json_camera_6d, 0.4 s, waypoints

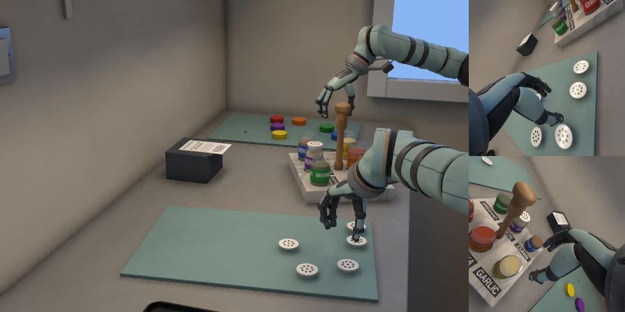R 263 -111 1405, 0 94 35, -97 9 -22, 54, tips 13 6 105, 20 72 105, 5 73 105. L 196 131 990, 0 93 36, 60 29 -75, 47, tips 13 -9 105, 20 -69 106, 6 -69 106. Base. Camera 530, -1 -94 -35
{"right": {"position": [0.263, -0.111, 1.405], "rotation": [0.238, 0.335, -0.911, -0.971, 0.087, -0.222], "gripper": 0.054, "thumb": [0.013, 0.006, 0.105], "index": [0.020, 0.072, 0.105], "middle": [0.005, 0.073, 0.105]}, "left": {"position": [0.196, 0.131, 0.990], "rotation": [0.802, -0.216, 0.557, 0.597, 0.287, -0.749], "gripper": 0.047, "thumb": [0.013, -0.009, 0.105], "index": [0.020, -0.069, 0.106], "middle": [0.006, -0.069, 0.106]}, "base": [0.000, 0.000, 0.000]}

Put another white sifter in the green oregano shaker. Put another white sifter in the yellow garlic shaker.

{"right": {"position": [0.263, -0.111, 1.406], "rotation": [0.238, 0.334, -0.912, -0.971, 0.085, -0.222], "gripper": 0.055, "thumb": [0.013, 0.005, 0.105], "index": [0.020, 0.072, 0.105], "middle": [0.005, 0.073, 0.105]}, "left": {"position": [0.196, 0.130, 0.991], "rotation": [0.802, -0.215, 0.557, 0.597, 0.286, -0.749], "gripper": 0.048, "thumb": [0.013, -0.009, 0.105], "index": [0.020, -0.069, 0.106], "middle": [0.006, -0.070, 0.106]}, "base": [0.005, -0.012, 0.111]}
